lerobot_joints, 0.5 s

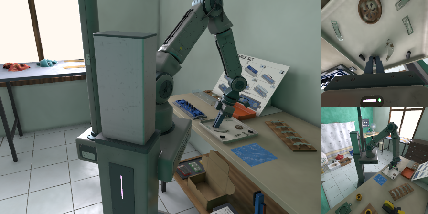R joints 24 41 -22 122 -145 -41 -4, 345 -220 18, -10 28 -95, -94 -34 -1, 8. Torso joints 504. Base. Camera -671 -270 533, 87 29 -40, 33 -95 2
{"j1.pos": 24.4, "j2.pos": 40.6, "j3.pos": -21.7, "j4.pos": 122.2, "j5.pos": -145.3, "j6.pos": -40.9, "j7.pos": -4.0, "grip.pos": 7, "t1.pos": 504.3, "forward.pos": 0.0, "left.pos": 0.0, "turn_left.pos": 0.0}

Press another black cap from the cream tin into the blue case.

{"j1.pos": 15.2, "j2.pos": 29.9, "j3.pos": -21.8, "j4.pos": 132.0, "j5.pos": -142.1, "j6.pos": -26.2, "j7.pos": -1.1, "grip.pos": 4, "t1.pos": 504.2, "forward.pos": 0.0, "left.pos": -0.1, "turn_left.pos": 0.0}
